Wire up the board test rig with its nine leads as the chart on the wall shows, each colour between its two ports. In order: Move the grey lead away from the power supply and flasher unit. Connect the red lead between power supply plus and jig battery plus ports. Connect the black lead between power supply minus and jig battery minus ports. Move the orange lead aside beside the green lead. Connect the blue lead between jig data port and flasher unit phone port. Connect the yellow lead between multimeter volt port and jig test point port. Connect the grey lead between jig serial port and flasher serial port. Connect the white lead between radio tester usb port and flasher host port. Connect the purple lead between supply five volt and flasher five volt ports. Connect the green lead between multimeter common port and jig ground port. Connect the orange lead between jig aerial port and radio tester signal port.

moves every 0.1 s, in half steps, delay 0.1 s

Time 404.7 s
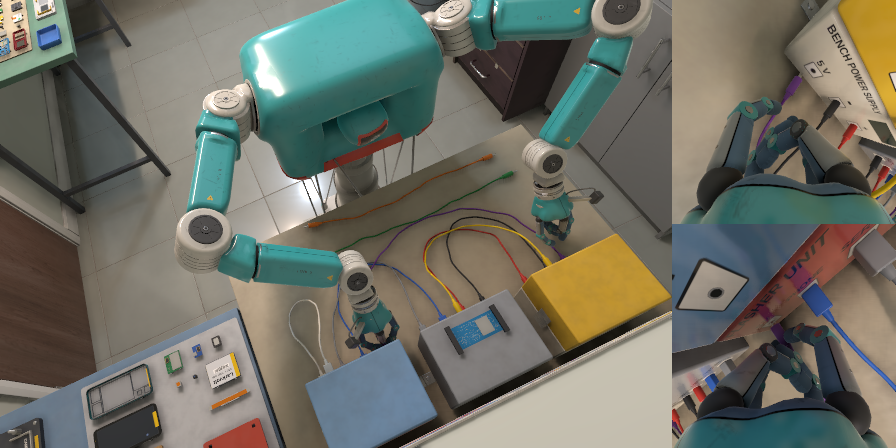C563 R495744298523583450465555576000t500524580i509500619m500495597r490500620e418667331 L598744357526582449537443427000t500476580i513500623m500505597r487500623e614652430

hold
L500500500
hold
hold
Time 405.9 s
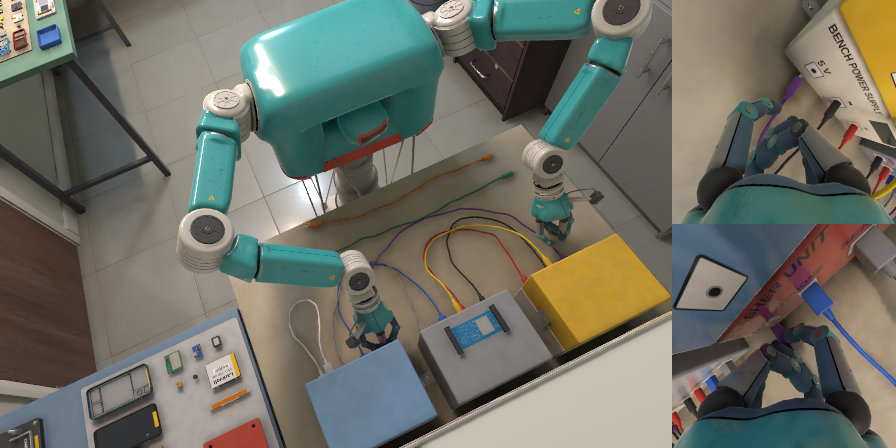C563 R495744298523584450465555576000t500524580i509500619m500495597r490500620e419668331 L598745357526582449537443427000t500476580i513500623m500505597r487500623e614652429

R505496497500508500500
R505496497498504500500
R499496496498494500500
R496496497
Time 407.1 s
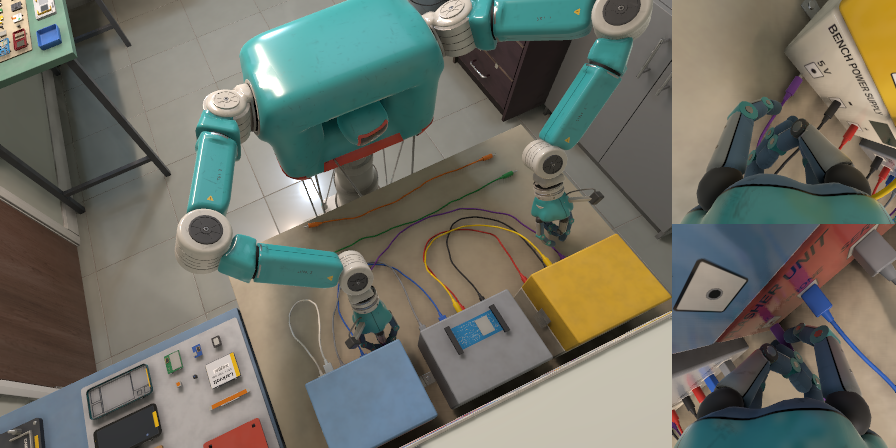C563 R494744298523584450465555576000t500524580i509500619m500495597r490500620e418668331 L598745357526582449537443427000t500476580i513500623m500505597r487500623e614652429

R500500500492500497500
R500502500492500497500
hold
hold
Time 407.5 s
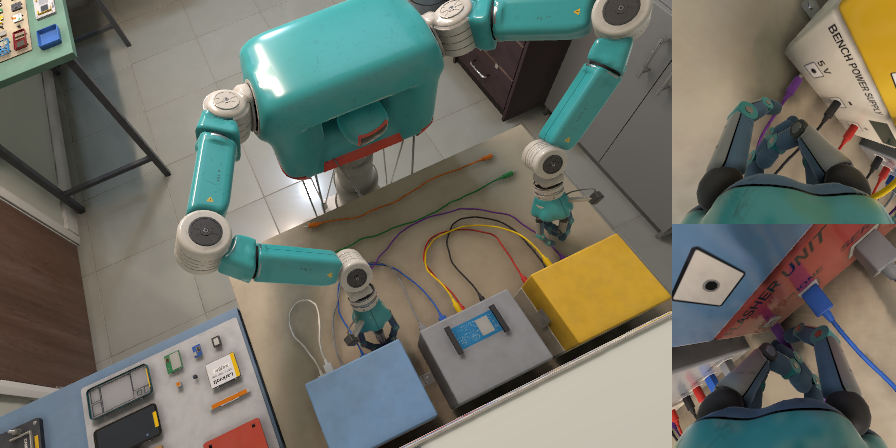C563 R495745298525580446466560573000t500524579i509500619m500495597r490500620e417669331 L598745357526582449537443427000t500476580i513500623m500505597r487500623e614652429

hold
Ri502500498r498500498
Ri507500499r493500499
Ri507500499r493500499
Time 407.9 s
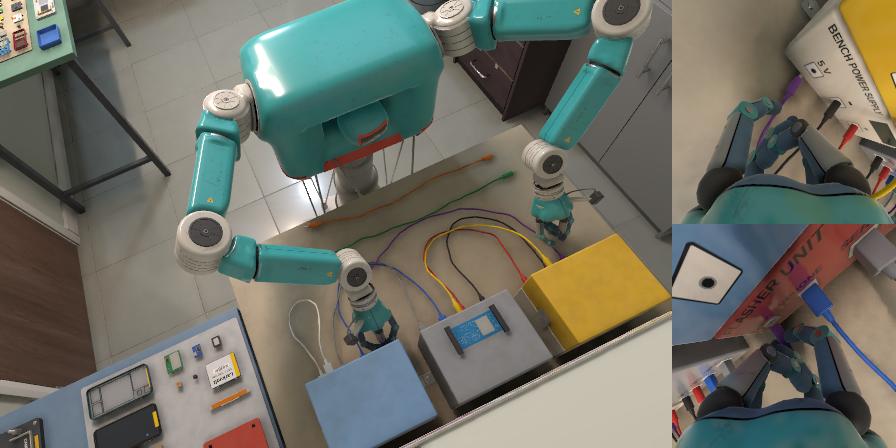C563 R494745298525580445466560572000t500524580i509500619m500495597r489500620e417669331 L598745357526582449537443427000t500476580i513500623m500505597r487500623e614652429

Ri507500499r493500499
Ri507500502r495500502
Ri502500503r499500503
Ri498500502r503500502
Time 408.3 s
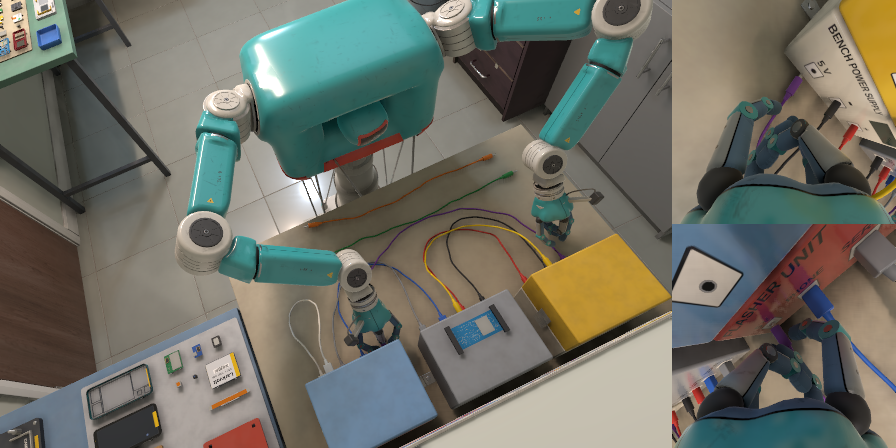C563 R495745298525580445466560572000t500524580i517500618m500495597r482500619e417669331 L598745357526582449537443427000t500476580i513500623m500505597r487500623e614652429

Ri496500502r503500502
Ri498500502r502500502
R500496502i500500503r500500502
hold
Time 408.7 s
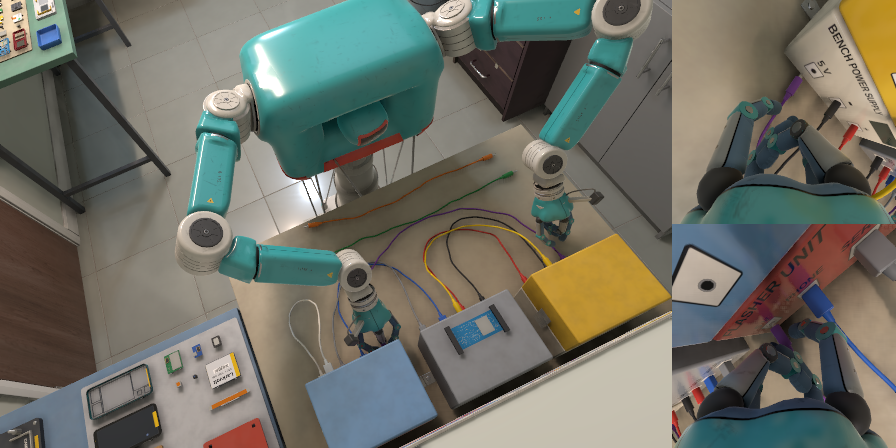C563 R495745298525580445466560572000t500524580i516500621m500495597r483500622e417669331 L598745357526582449537443427000t500476580i513500623m500505597r487500623e614652429

hold
R497496506502502500500
R496496512504504503500
R494496513504504503500
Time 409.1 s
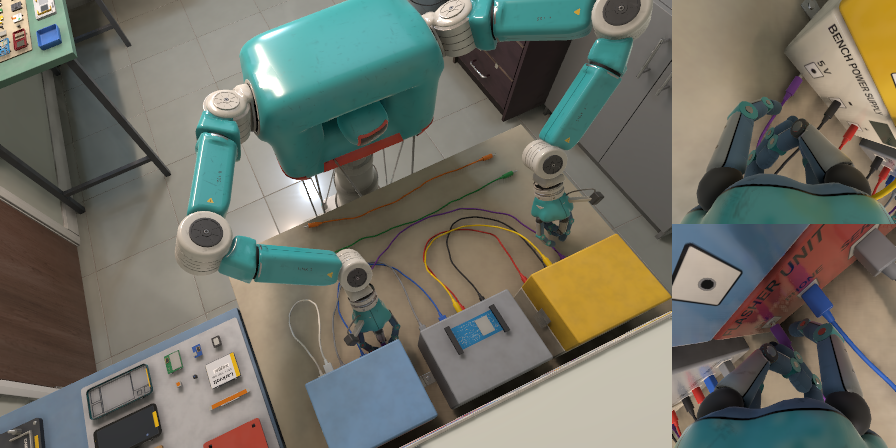C563 R494745298524580446466560573000t500524580i517500623m500495597r483500623e417669331 L598745357526582449537443427000t500476579i513500623m500505597r487500623e614652429

R496496516504504503500
R494496511504504503500
R497498508504504501500
R499498504502502500500
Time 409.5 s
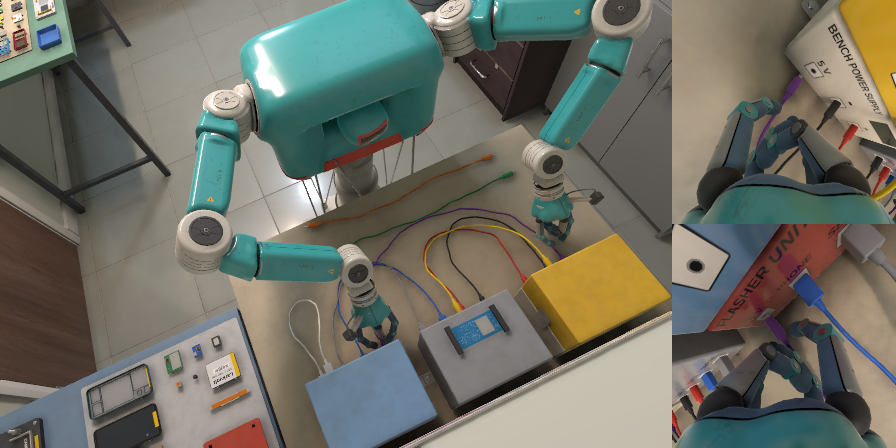C563 R493745301521582447467557576000t500524579i517500623m500495597r483500623e418668331 L598745357526582449537443427000t500476580i513500623m500505597r487500623e614652429

hold
R500496502
hold
Ri493500500r507500500
hold
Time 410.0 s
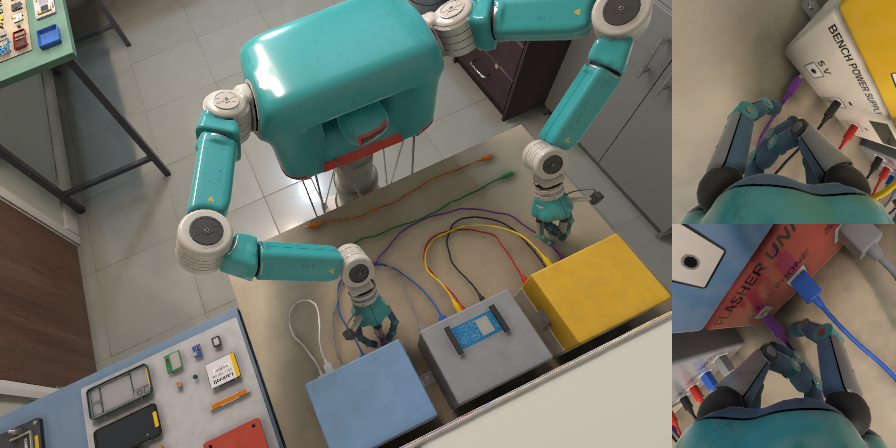C563 R493745301520583448468556576000t500524580i517500623m500495597r483500623e418668331 L598745357526582449537443427000t500476580i513500623m500505597r487500623e614652429

Ri492500500r507500500
Ri492500498r508500498
hold
Ri495500498
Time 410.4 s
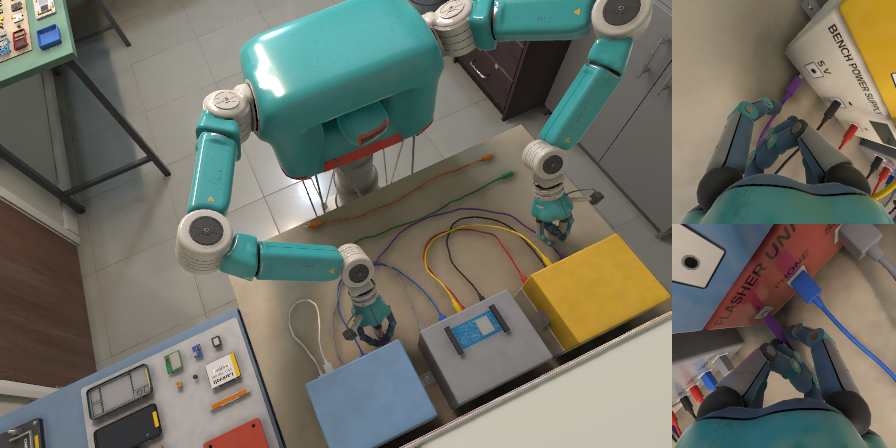C563 R493745301520583448468556576000t500524580i509500624m500495597r490500623e418668331 L598745357526582449537443427000t500476580i513500623m500505597r487500623e614652429

Ri493500498r508500498
Ri490500496r510500497
Ri488500494
Ri486500492r512500495
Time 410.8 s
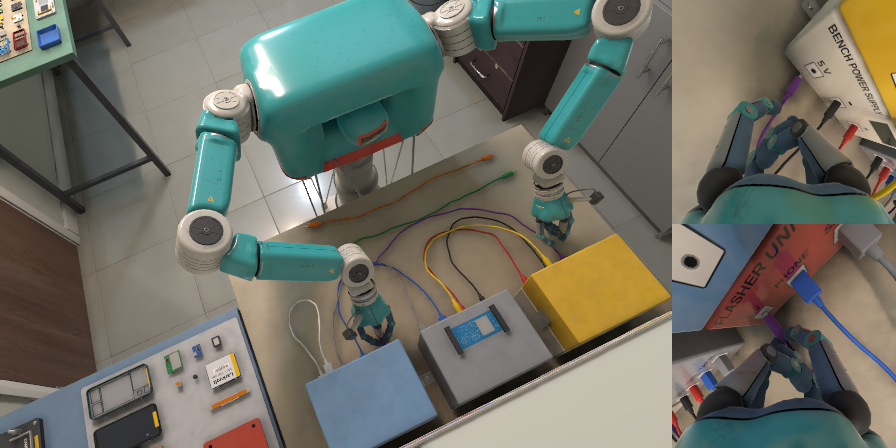C563 R493745301520583448468556576000t500524580i508500624m500495597r492500624e418668331 L598745357526582449537443427000t500476580i513500623m500505597r487500623e614652429

Ri485500491r514500492
hold
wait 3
R498496500 L503498490500498500500
R501496496 L509500479500496500500
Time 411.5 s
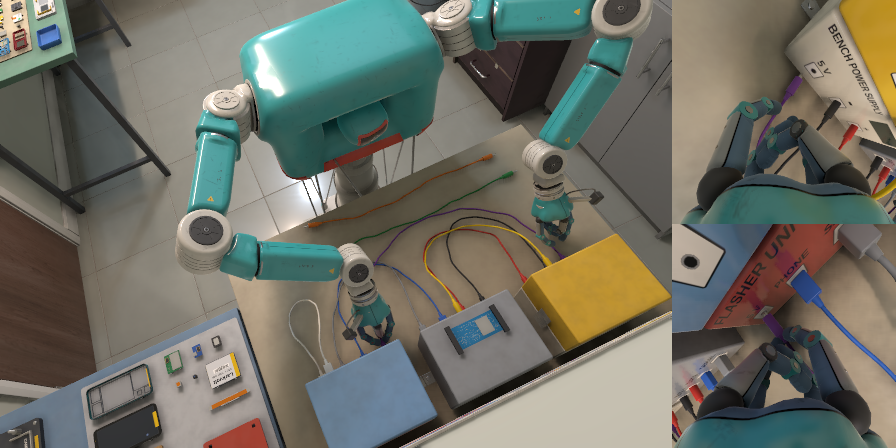C563 R493745301520583448468556576000t500524579i508500624m500495597r493500624e418668331 L598745357526582449537443427000t500476580i513500623m500505597r487500623e614652429

R503496492 L513504470500496500500
R504496488 L518506464500496500500
R504494486i497500498r503500497 L514512472500496500500
R504494486i495500496 L506516485
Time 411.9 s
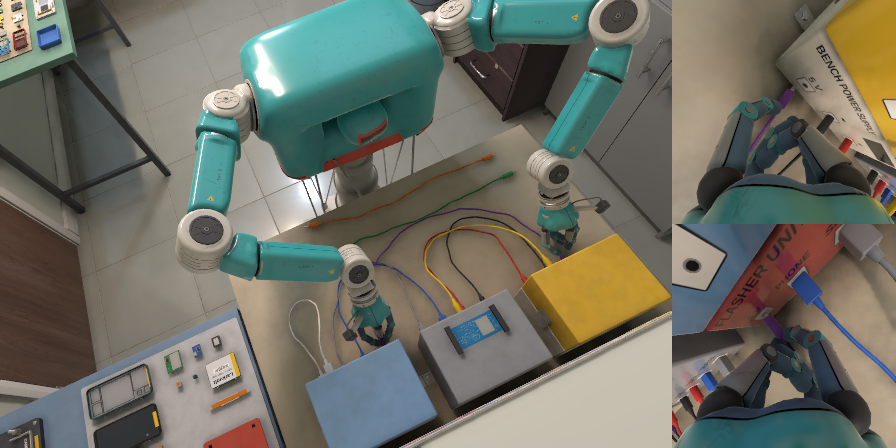C563 R493745301520583448468555577000t500524580i507500624m500495597r492500624e418668331 L602746351527582450540443428000t500476580i513500623m500505597r487500623e613654425

R506494487i494500495r504500496 L503516494
Ri491500494r508500494 L502516498
Ri490500494r511500493 L500512498
Ri489500495r512500494 L500510500
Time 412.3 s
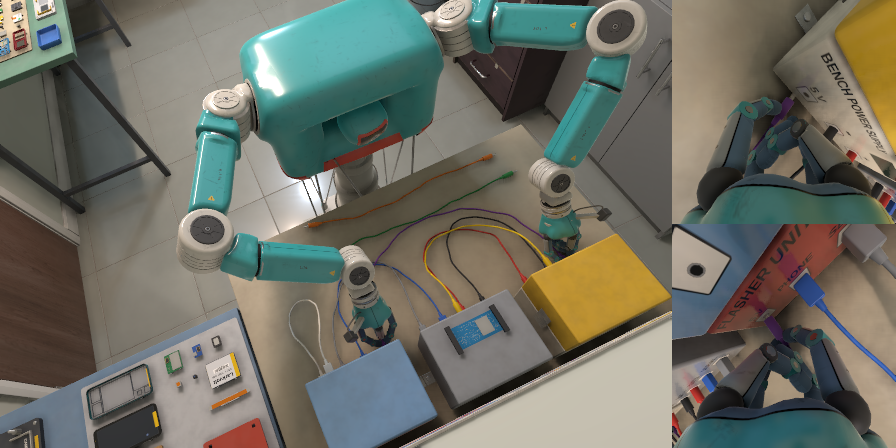C563 R494745300520583449468555577000t500524580i507500622m500495597r491500623e419668331 L602749349528582450540443428000t500476579i513500623m500505597r487500623e612656422

R501494490 L500508500
L500506500
L500506500i501500501r499500501
Lr498500501
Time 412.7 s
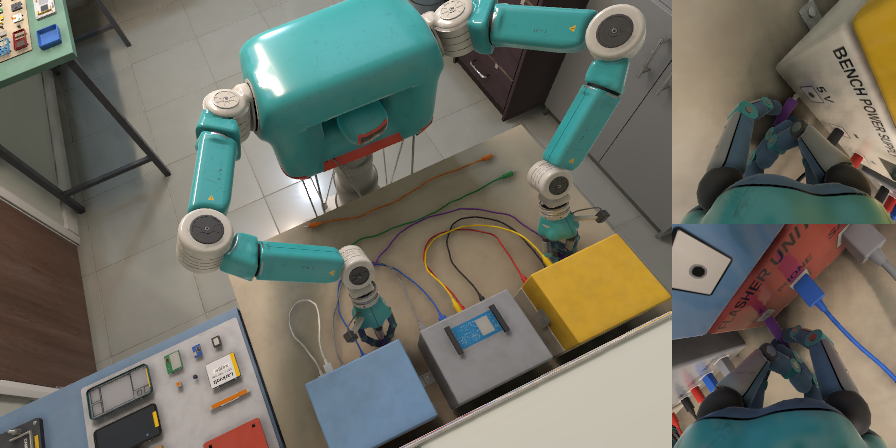C563 R494745300520583448468555577000t500524580i507500622m500495597r491500623e419668331 L603751349528582450540443429000t500476580i513500623m500505597r487500623e612658422

Li502500502r497500502
hold
Li492500499r507500499
Li485500491r515500491
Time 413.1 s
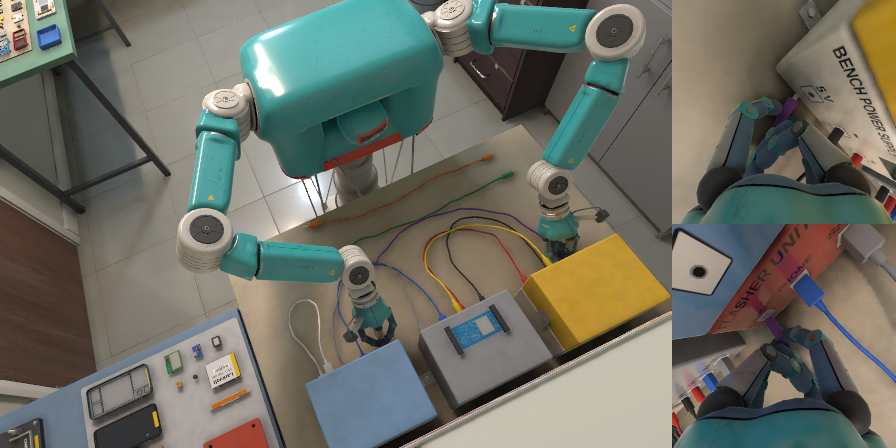C563 R494745300520583448468555577000t500524580i507500622m500495597r491500623e419668331 L602751349528582450540442429000t500476579i513500623m500505597r487500623e612658422

hold
Li489500492r512500492
L500504500i490499494r511499494
Li490499495
Li490499495r510499495
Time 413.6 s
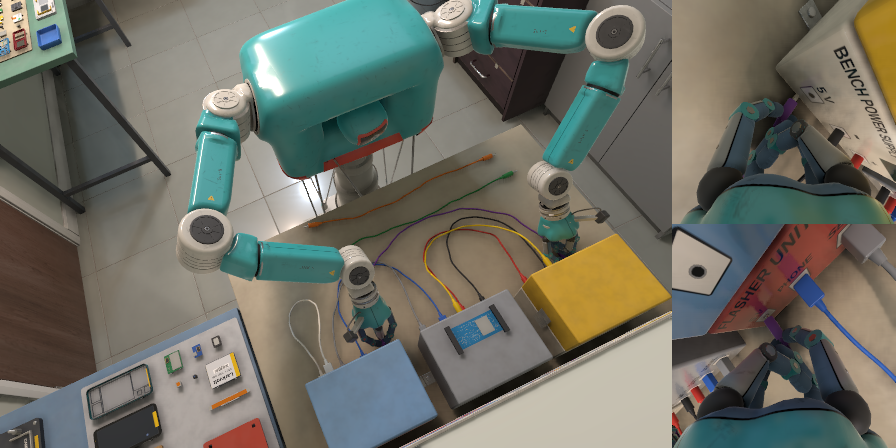C563 R494745300520583449468555577000t500524580i507500622m500495597r491500623e419668331 L603752349528582450540442429000t500476580i510500621m500505597r490500621e612658422

Li490499495
Li490499495
Li491499495
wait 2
Li490500497r510500496
Li485500491r515500491
hold
Lr515500490
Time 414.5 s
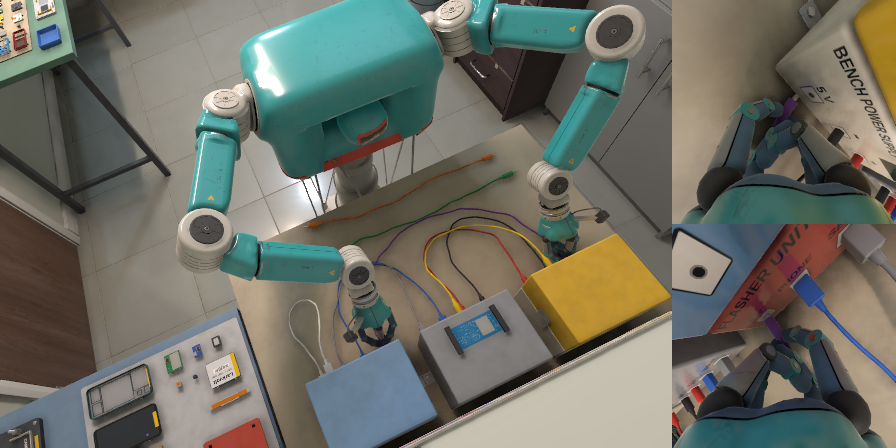C563 R494745300520583448468555577000t500524579i507500622m500495597r491500623e419668331 L603751349528582450540442429000t500476580i510500622m500505597r490500622e612658422

hold
hold
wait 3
R506496487 L500496502
R506496485 L500488502
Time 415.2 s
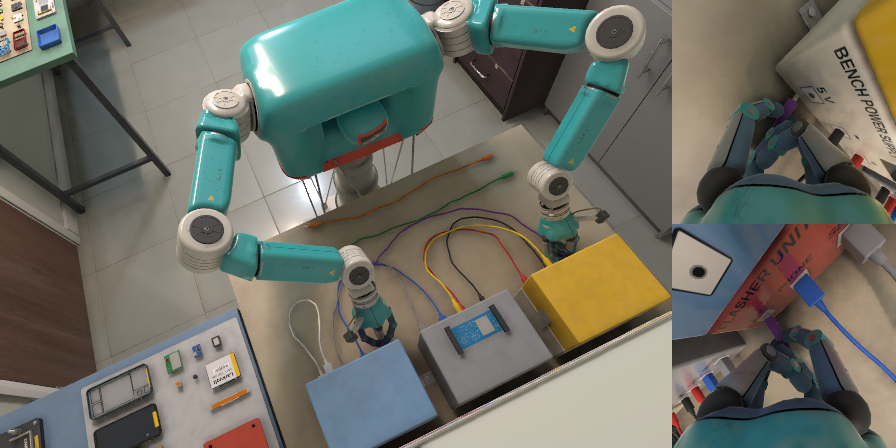C563 R494745300520583449468555577000t500524580i507500622m500495597r491500623e419668331 L603752349528582450540442429000t500476579i510500621m500505597r491500621e612658422

R505494483 L500478500
R503494480i498500500r507500499 L500474502
Ri496500500r508500499 L500484502
R504496484i495500499
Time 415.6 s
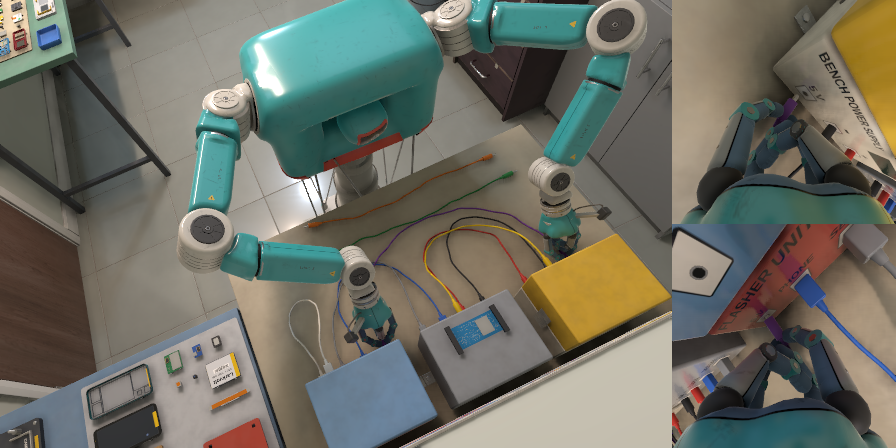C563 R494745300520584449468555577000t500524579i507500622m500495597r491500623e419668331 L602748349528582450540443429000t500476580i510500621m500505597r491500621e612655423

Ri492500497r510500497
R504498486i489500495r512500495
Ri486500492r513500492
hold
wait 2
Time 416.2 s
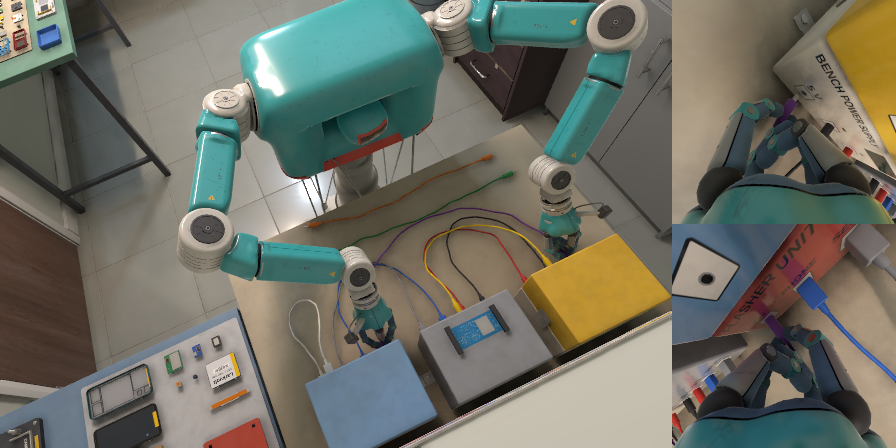C563 R494744300520583449468555577000t500524580i508500624m500495597r493500624e419668331 L602747350528582450540443429000t500476579i510500621m500505597r491500621e612655423

L501498496
hold
L501500496
hold
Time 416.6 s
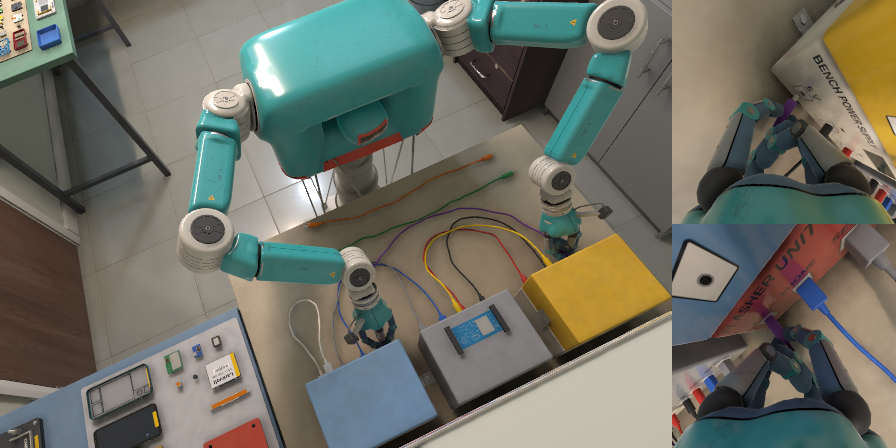C563 R494744299520583449468555577000t500524580i508500624m500495597r493500624e419668331 L602747349528582450540443428000t500476580i510500621m500505597r491500621e612655423

hold
hold
R501498492
R501496496
R500498500
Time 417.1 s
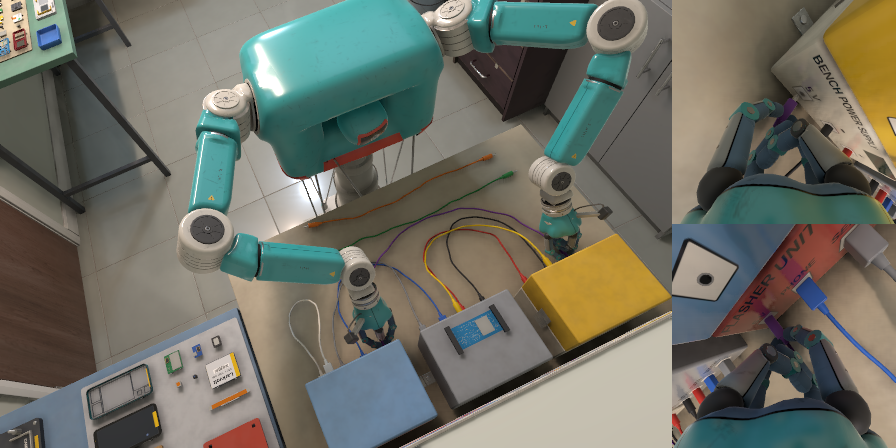C563 R494744300520583448468556577000t500524580i508500624m500495597r493500624e419668331 L602748349528582450540443428000t500476579i510500621m500505597r491500621e612655423

R500498502
hold
R500498502
hold
hold
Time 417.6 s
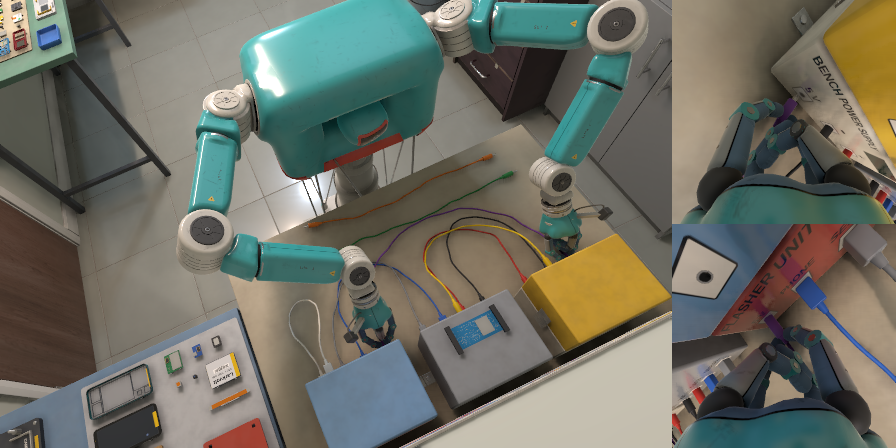C563 R494744300520583448468556576000t500524580i508500624m500495597r493500624e419668331 L602748349528582450540443428000t500476580i510500621m500505597r491500621e612655423

hold
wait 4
Ri507500500r494500500
Rr493500500
Ri507500500r493500500
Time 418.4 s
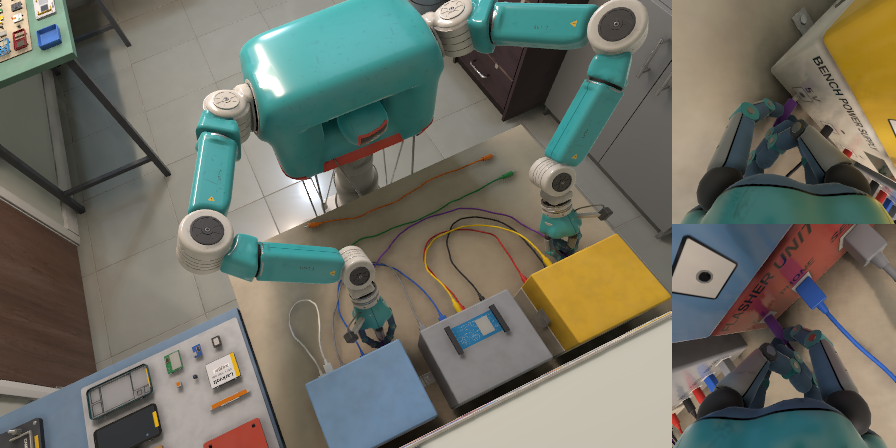C563 R494744300520583448468556576000t500524580i508500624m500495597r492500624e419668331 L602748349528582450540443428000t500476580i510500621m500505597r491500621e612655423

Ri507500500r493500500
Ri502500500r498500500
Ri499500500r501500500
Rr502500500
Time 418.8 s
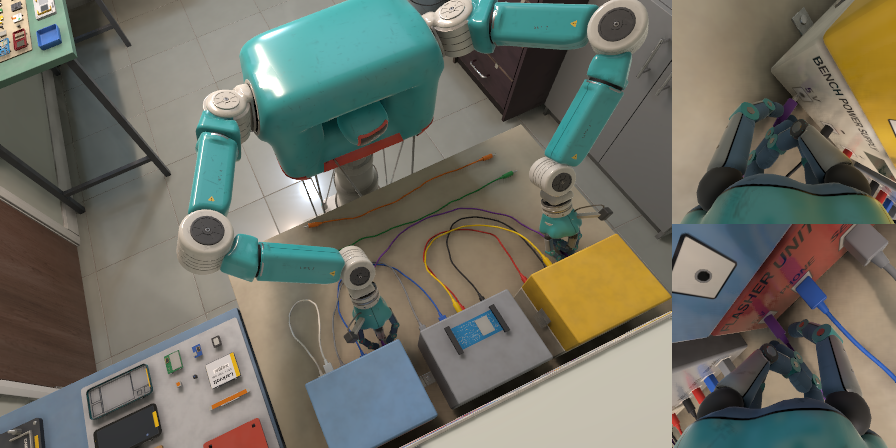C563 R494745300521583448468556576000t500524580i516500623m500495597r485500623e419668331 L602748349528582450540443428000t500476580i510500621m500505597r491500621e612655423

hold
hold
L496488516502512500500
L494482525504522501500
L495486519502516502500
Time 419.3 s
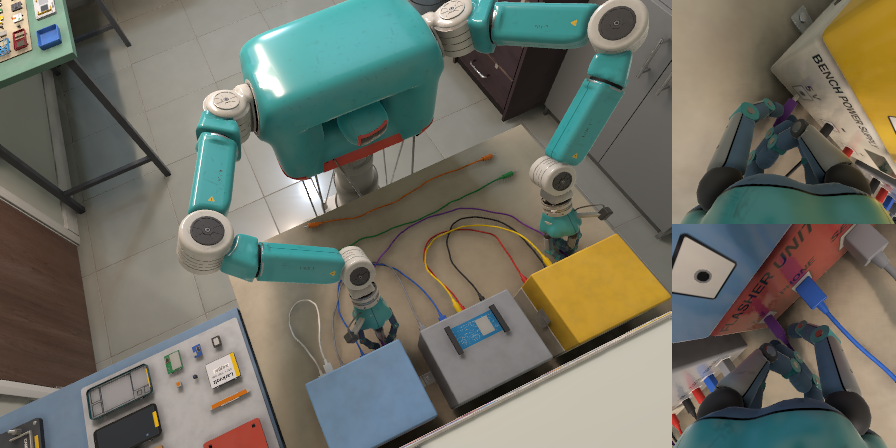C563 R494745300520583448468556576000t500524580i514500623m500495597r487500623e419668331 L602747350526582450537443427000t500476580i510500621m500505597r491500621e613654425

hold
hold
hold
hold
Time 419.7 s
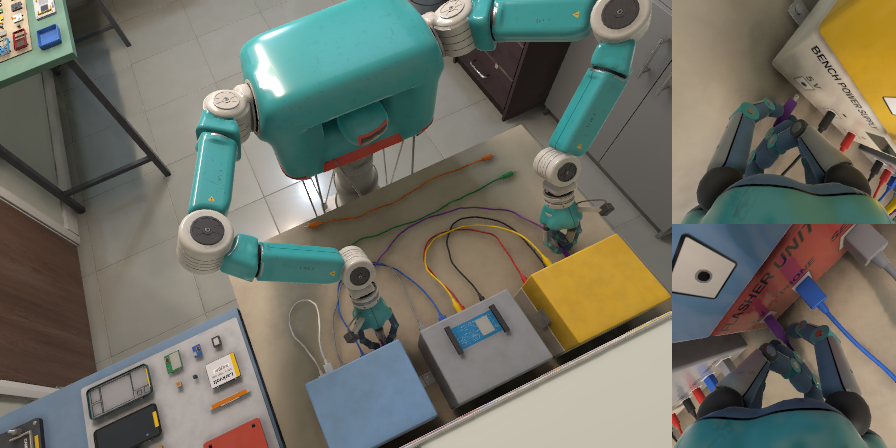C563 R494745300521583448468556576000t500524580i514500623m500495597r487500623e419668331 L601746352521583449533444424000t500476580i510500621m500505597r491500621e614653428

hold
L499496504
hold
L499496504500500498500
L499496504
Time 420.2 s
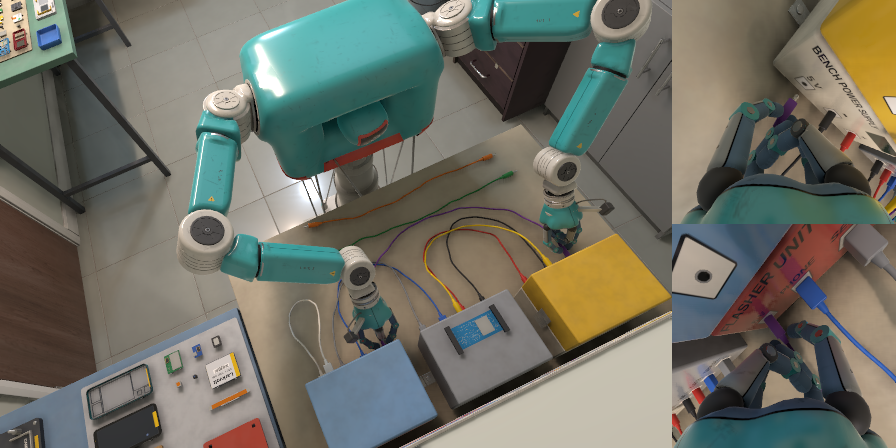C563 R494745300520583448468556576000t500524580i514500623m500495597r487500623e419668331 L601745352521583449533444424000t500476579i510500621m500505597r491500621e614652428

hold
hold
L503498496
L503498490500498500500
L504498488
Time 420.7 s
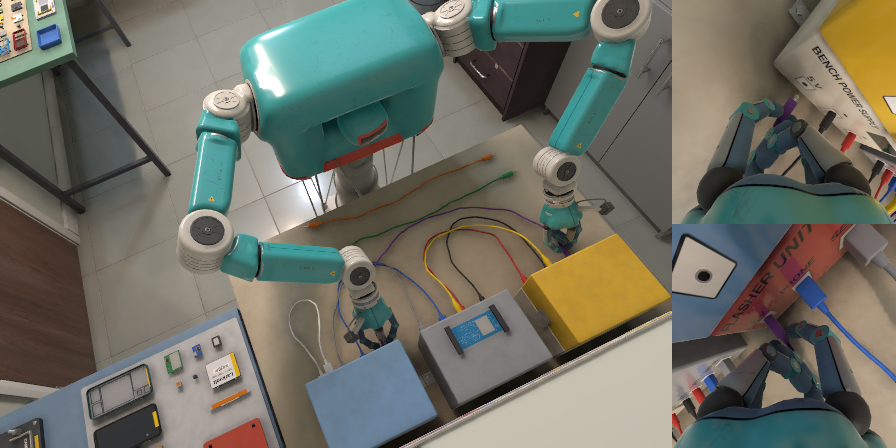C563 R494744300520583448468556576000t500524580i514500623m500495597r487500623e419668331 L602745352522583449532444424000t500476580i510500621m500505597r491500621e614652428

L506498489498498500500
L503498492
L503496494
L503496494
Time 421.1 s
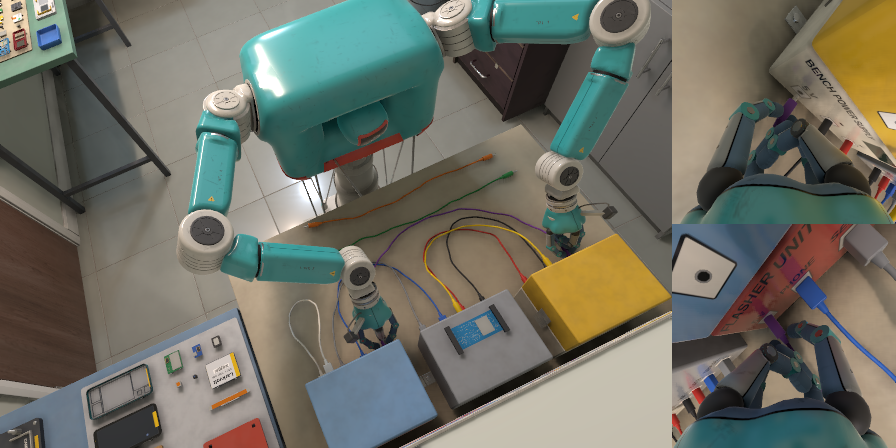C563 R494745300520583448468556576000t500524580i514500623m500495597r487500623e419668331 L603746350523583449534444424000t500476579i510500621m500505597r491500621e613653426

L501496496
hold
hold
hold
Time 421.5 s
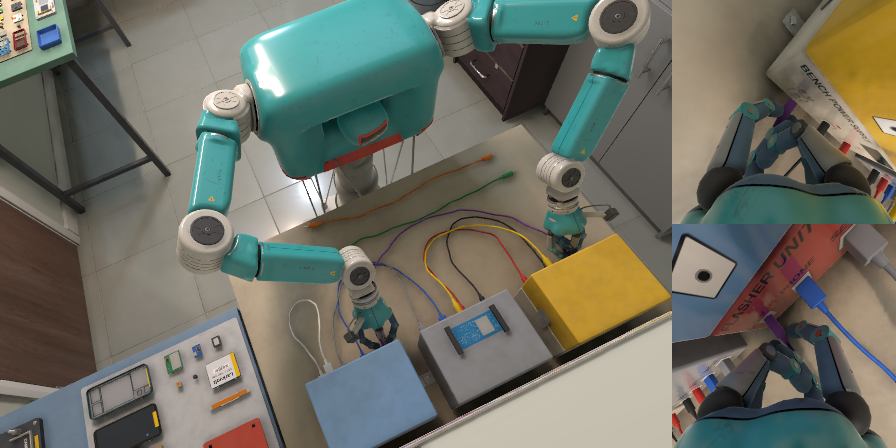C563 R494744300521583448468556576000t500524579i514500623m500495597r487500623e419668331 L603746349523583449533444424000t500476580i510500621m500505597r491500621e613653425

L502498498
L503498494
L503498494500504500500
L505496497500506500500
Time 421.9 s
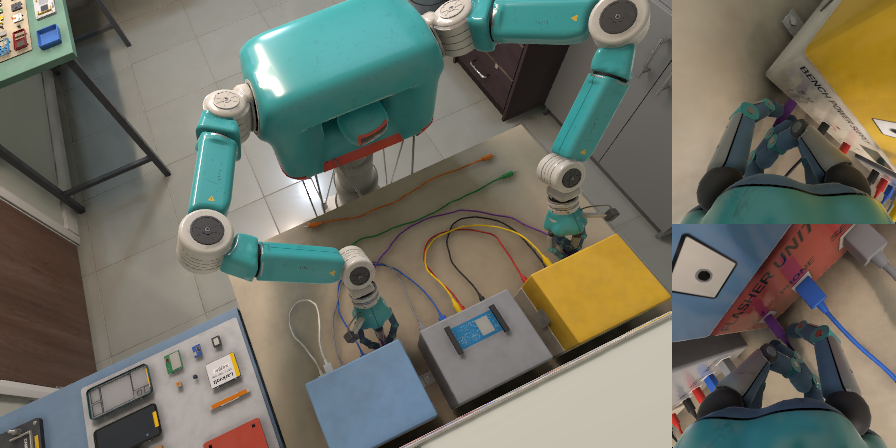C563 R494744300521583448468556576000t500524580i514500623m500495597r487500623e419668331 L603746348523583449533444424000t500476580i510500621m500505597r491500621e613653425

R500498500 L503496496500496500500
L499498494500488500500
L501498494500498500500
L507496497498510500500
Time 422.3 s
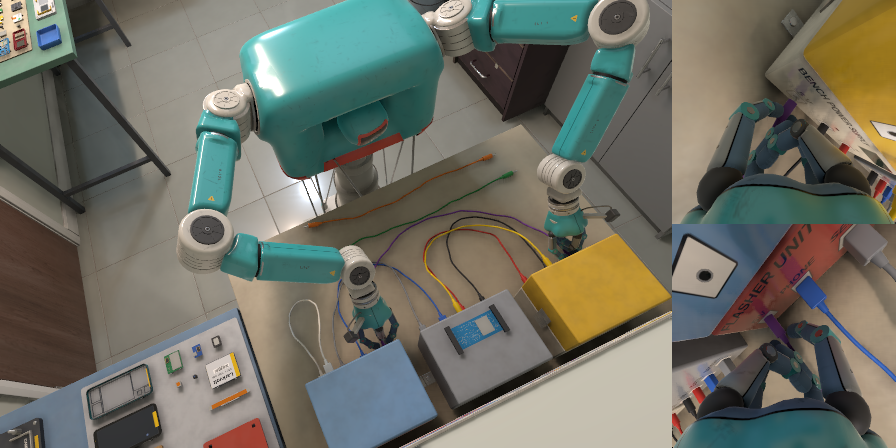C563 R494744300521583448468556576000t500524580i514500623m500495597r487500623e419668331 L603746348523583450535444425000t500476580i510500621m500505597r491500621e612653424

L505496497498504500500
L501498496500494500500
hold
L502496498500500498500
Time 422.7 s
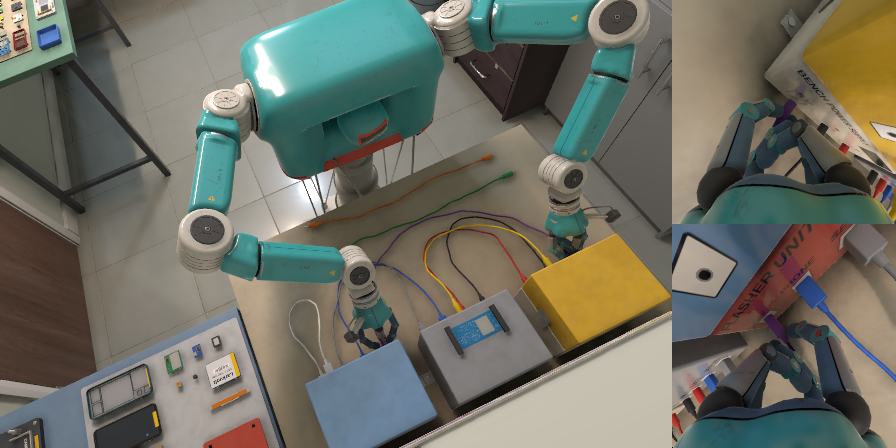C563 R494744300521583448468556576000t500524580i514500623m500495597r487500623e419668331 L603746348522583449534444424000t500476580i510500621m500505597r491500621e612653425

hold
hold
L500498498
hold
